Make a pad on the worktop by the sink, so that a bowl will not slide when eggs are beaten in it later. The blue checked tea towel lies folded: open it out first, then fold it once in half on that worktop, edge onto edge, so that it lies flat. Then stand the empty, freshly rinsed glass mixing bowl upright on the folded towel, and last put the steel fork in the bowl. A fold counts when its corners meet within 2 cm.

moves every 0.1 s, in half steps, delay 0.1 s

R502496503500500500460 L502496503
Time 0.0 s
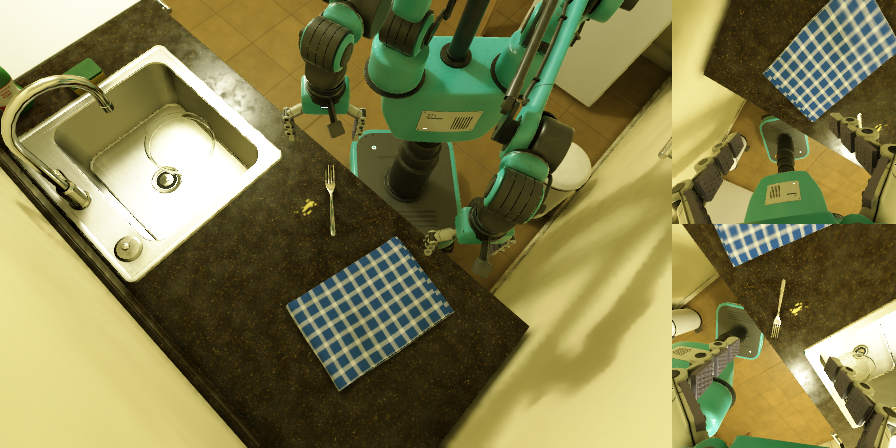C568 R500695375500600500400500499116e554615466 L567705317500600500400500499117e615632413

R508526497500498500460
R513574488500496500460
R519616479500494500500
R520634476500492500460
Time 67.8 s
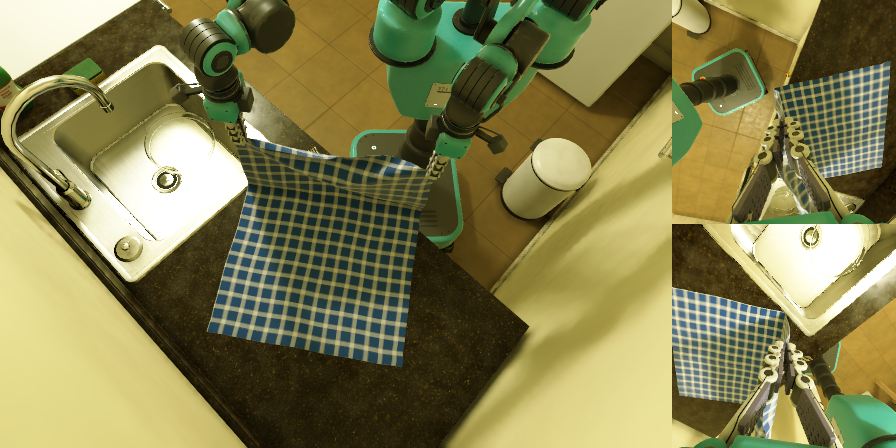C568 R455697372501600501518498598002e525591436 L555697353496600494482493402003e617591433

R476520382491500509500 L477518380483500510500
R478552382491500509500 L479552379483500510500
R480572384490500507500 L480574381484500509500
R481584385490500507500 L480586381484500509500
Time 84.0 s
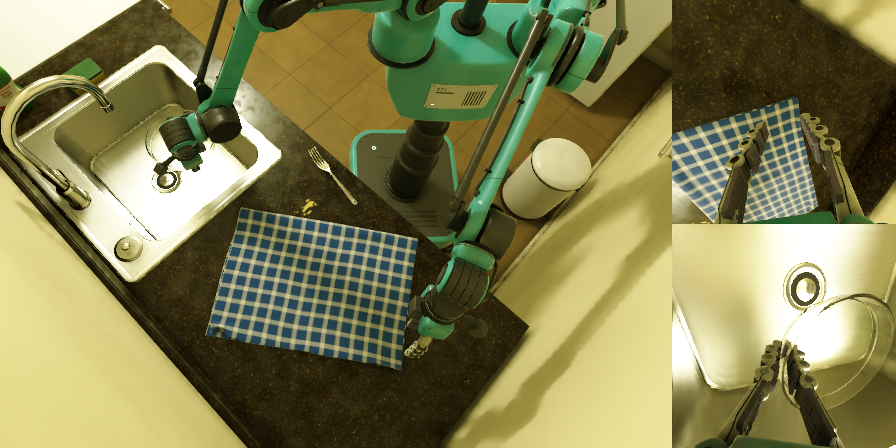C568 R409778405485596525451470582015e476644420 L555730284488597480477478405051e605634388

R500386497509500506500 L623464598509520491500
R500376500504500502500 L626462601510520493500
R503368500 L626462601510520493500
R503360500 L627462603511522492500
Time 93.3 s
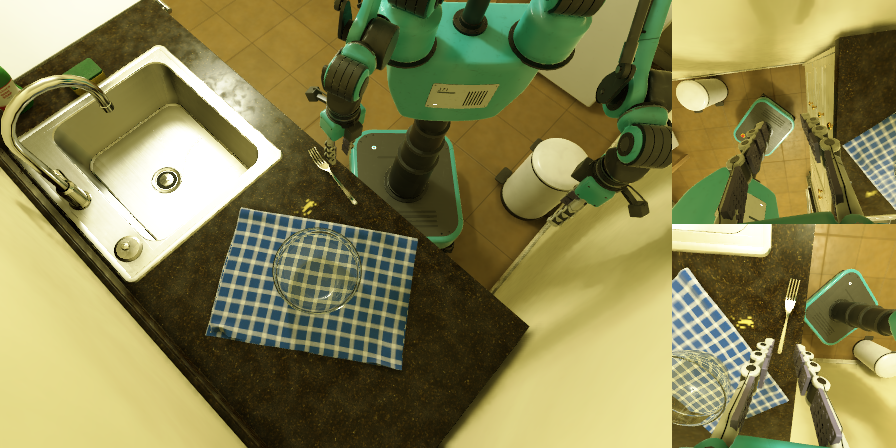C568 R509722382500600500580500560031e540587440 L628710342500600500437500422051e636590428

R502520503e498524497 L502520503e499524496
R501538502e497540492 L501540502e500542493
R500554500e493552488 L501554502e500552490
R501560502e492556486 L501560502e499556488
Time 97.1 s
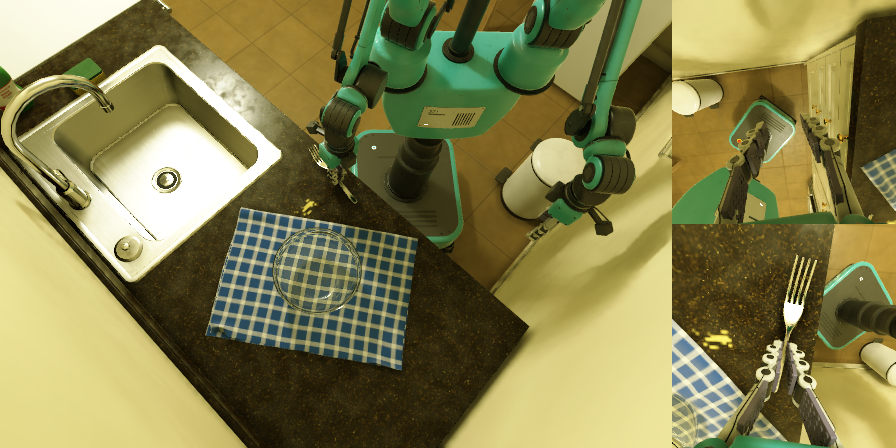C568 R509751382501600499581500559006e538613436 L628735343500600500437500422051e636615428

R499394461
R498386447
R496386434
R495394425
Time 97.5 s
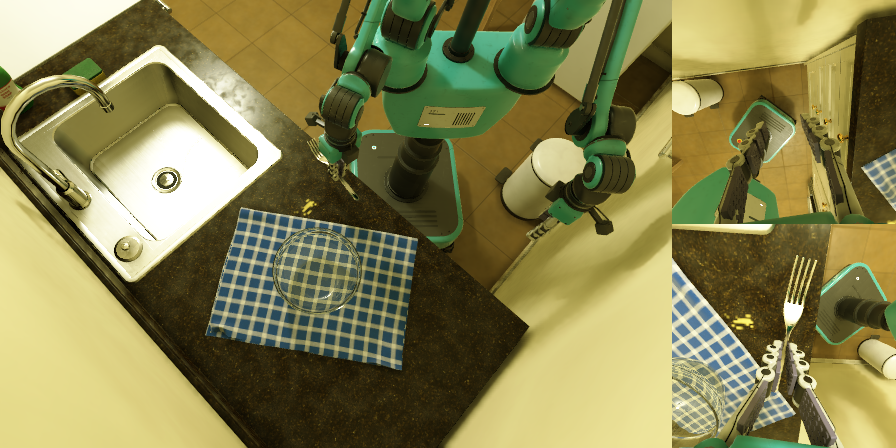C568 R509732374501600500581499559006e545610449 L628735343500600500437500422051e636615428

R494410413491500494500
R493430399482502489500
R492450384473502483500
R490466371470500480500
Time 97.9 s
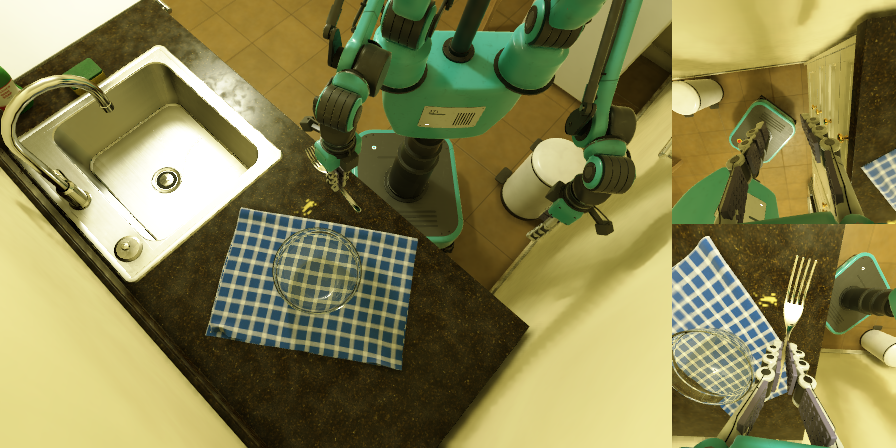C568 R508719355508599490581500559006e544610447 L628735343500600500437500422051e636615428

R488476365467500479500
R489482362466500478500
R490482361466500478500
R490482361466500478500
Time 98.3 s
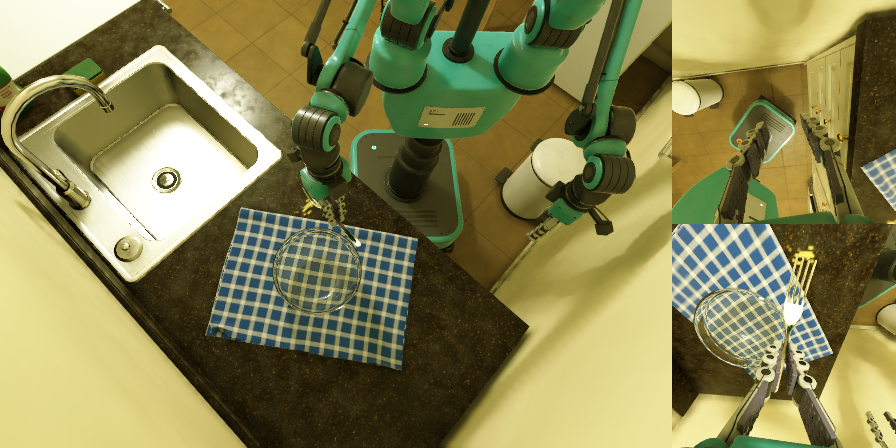C568 R506716331521594472581500559006e538613435 L628735343500600500437500422051e636615428

R490486367466500478500
R489494377467502479500
R492514407475502483500
R495536439485500489500
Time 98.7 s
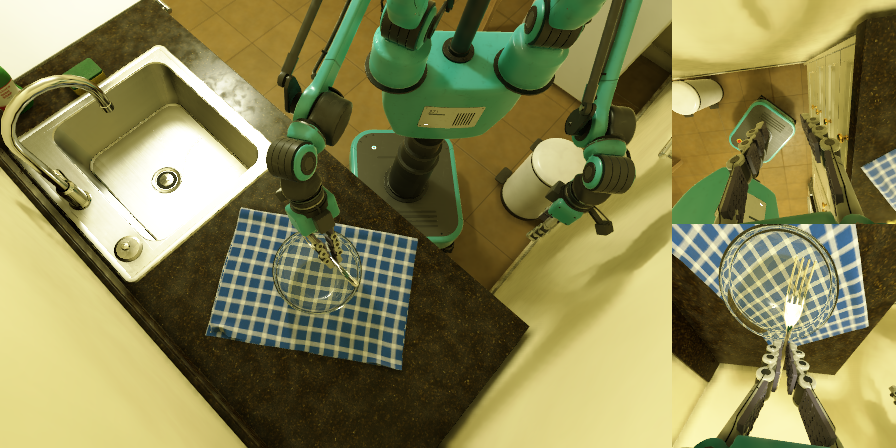C568 R504716312530586459581500559006e531619423 L628735343500600500437500422051e636615428

R497558472492500496500
R497566492
R498550501
hold
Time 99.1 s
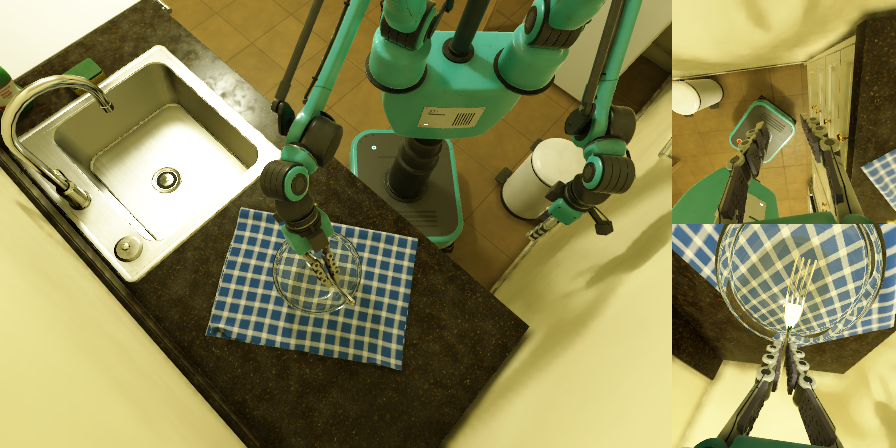C568 R503727309532584456581500559006e527623417 L628735343500600500437500422051e636615428

hold
hold
hold
R501518504
R499538508
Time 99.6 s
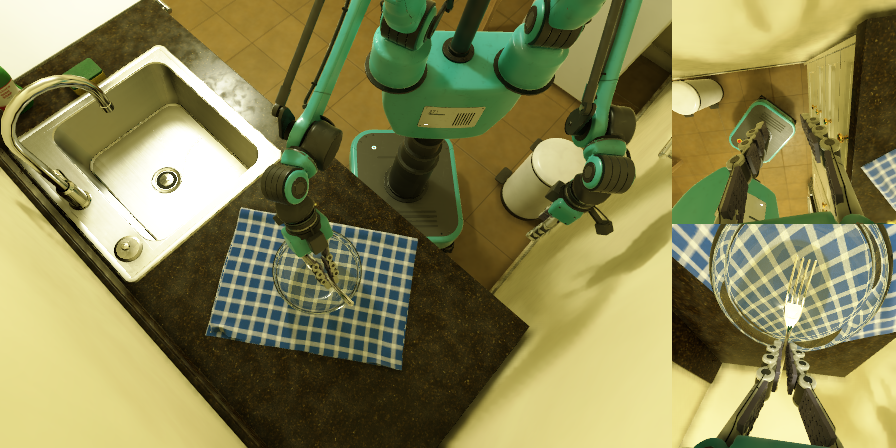C568 R503728309532584456581500559006e526624416 L628735343500600500437500422051e636615428

R497554510
R497554510
R499544506500500500500
R501532504500500500510
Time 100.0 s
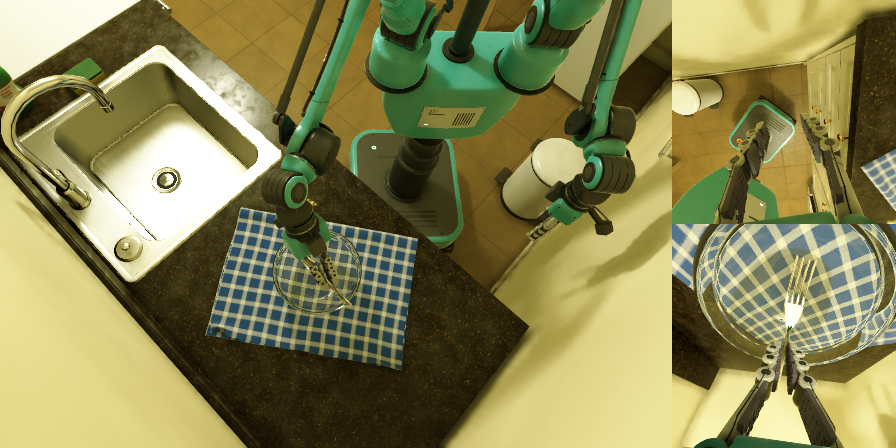C568 R502737310532584456581500559006e524627412 L628735343500600500437500422051e636615428

R502518503
R502508503500500500521
R502502503
hold
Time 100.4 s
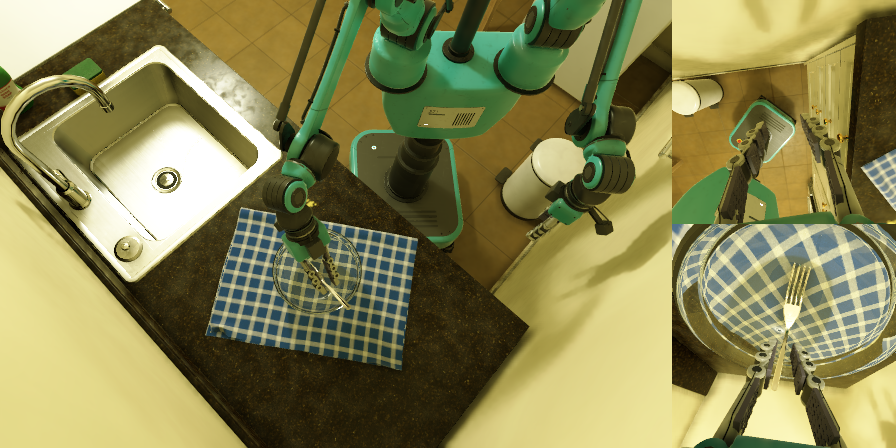C568 R503741310532583455581500559028e523629411 L628735343500600500437500422051e636615428

hold
R500494503
R498484507
R494470512
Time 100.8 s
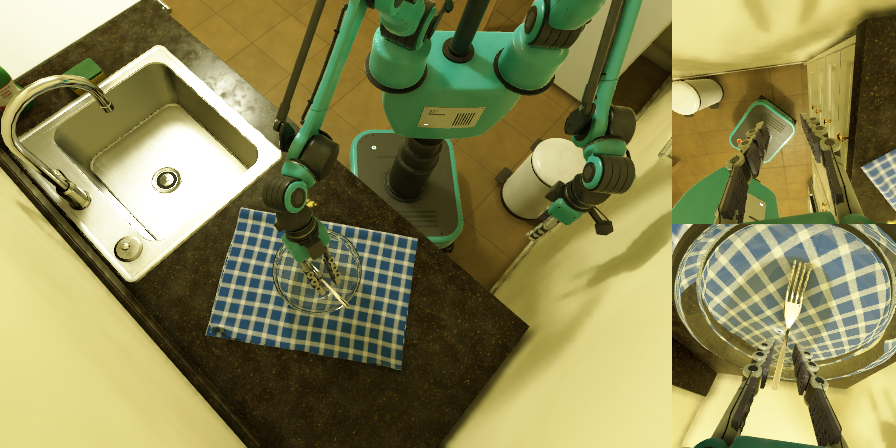C568 R502740310532583456581500559028e523628411 L628735343500600500437500422051e636615428

R490450520
R486434525
R485422531
R485420533501500502500
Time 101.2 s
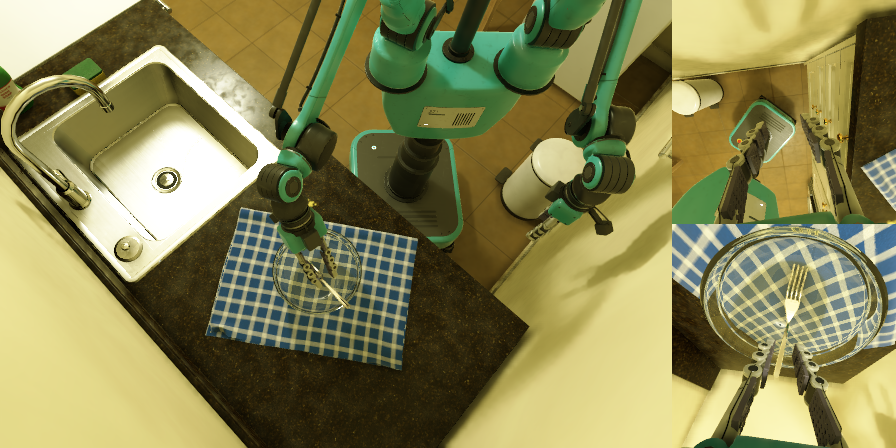C568 R500731314532584456581500559028e525624417 L628735343500600500437500422051e636615428

R489418543505500504500
R499418553513500511500
R514416574524500520500
R527414592534500527500
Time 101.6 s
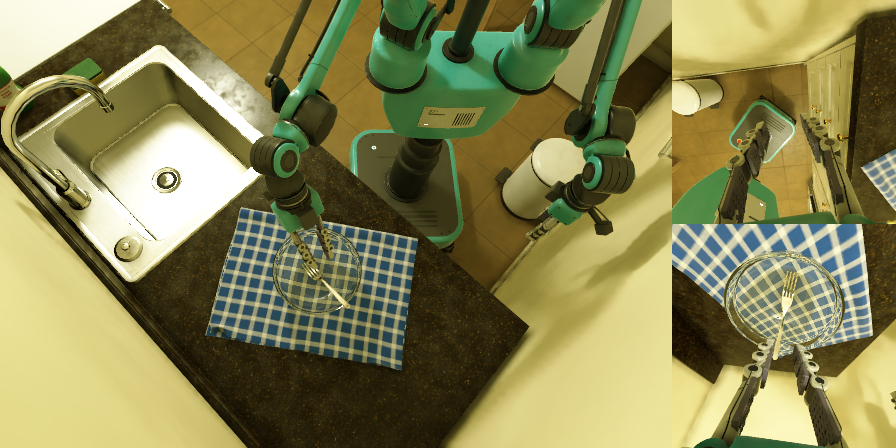C568 R499716324526590464581500559028e531617428 L628735343500600500437500422051e636615428

R536414605542500531500
R539414608546500533500
R539414608546500533500
R535418603544500533500
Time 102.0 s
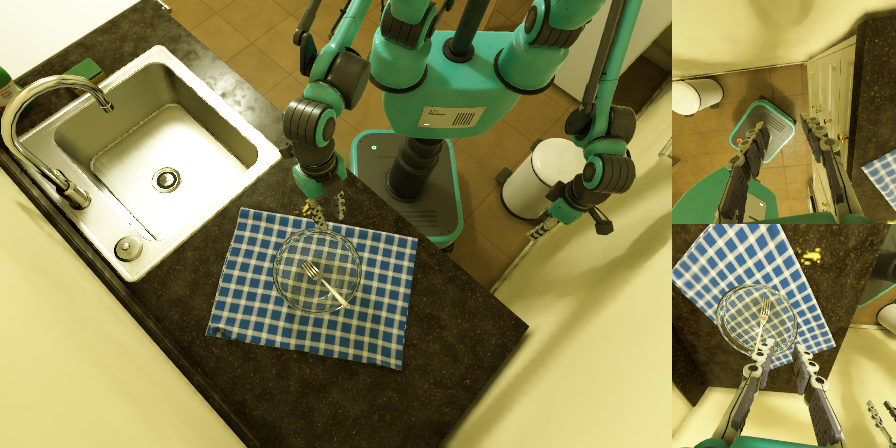C568 R505701342508599489581500559028e542611442 L628735343500600500437500422051e636615428

R525440576532500524500
hold
hold
hold
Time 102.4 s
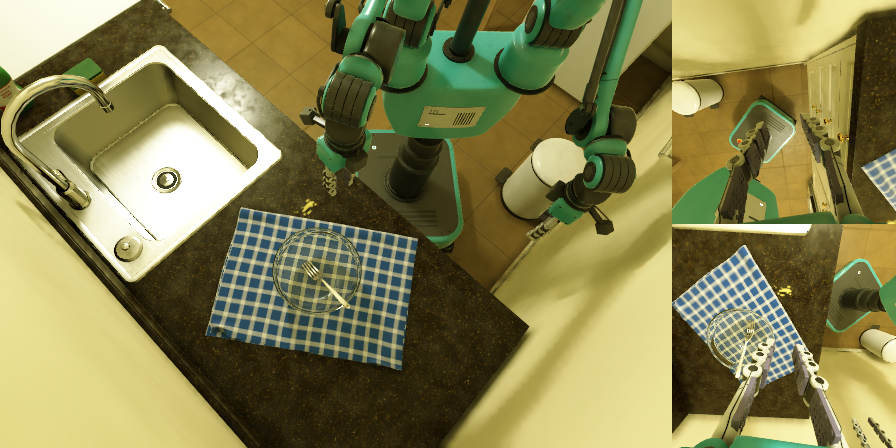C568 R508696349500600500581501559028e546610447 L628735343500600500437500422051e636615428

hold
R502496503
hold
hold
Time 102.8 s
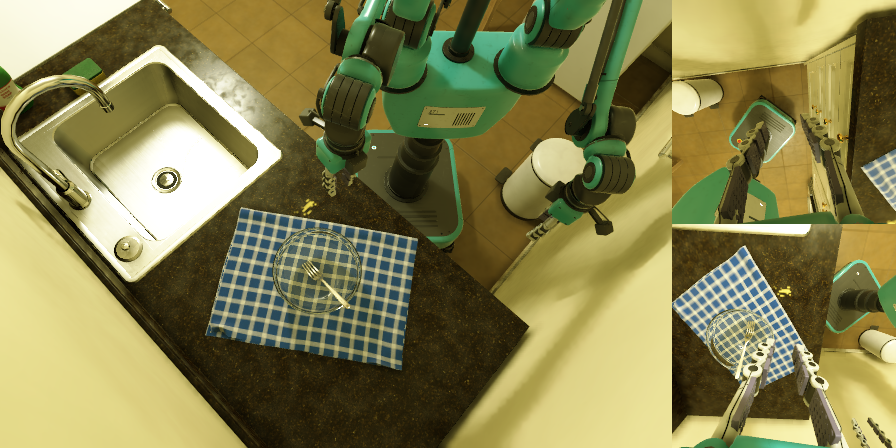C568 R508696349500600500581500559028e545610447 L628735343500600500437500422051e636615428

R504498502
hold
hold
R502496503
hold
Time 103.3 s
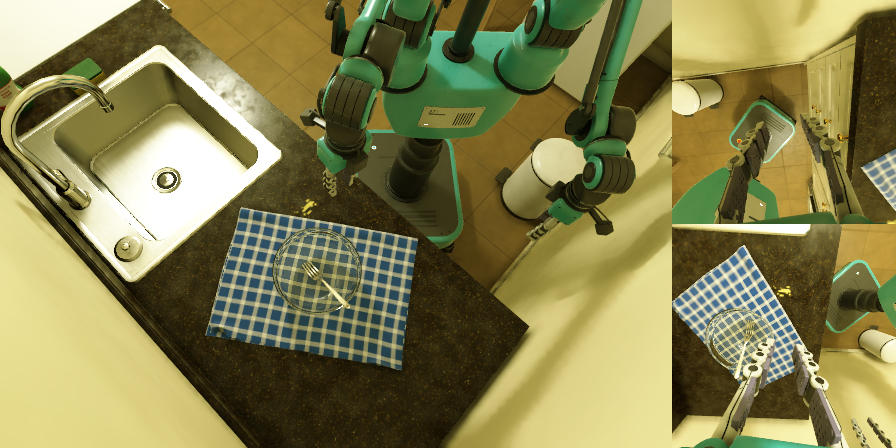C568 R508696349500600500581500559028e546610447 L628735343500600500437500422051e636615428

hold
hold
hold
hold
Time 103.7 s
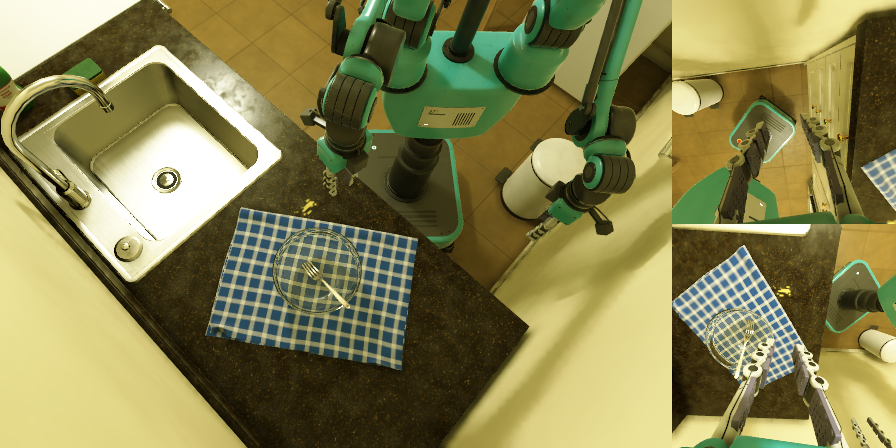C568 R508696349500600500581500559028e546610447 L628735343500600500437500422051e636615428

hold
hold
hold
hold
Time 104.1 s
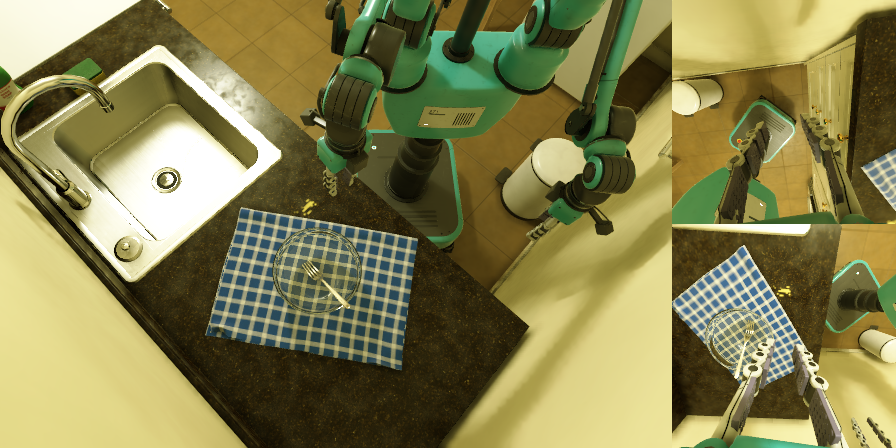C568 R508696349500600500581500559028e546610447 L628735343500600500437500422051e636615428

done
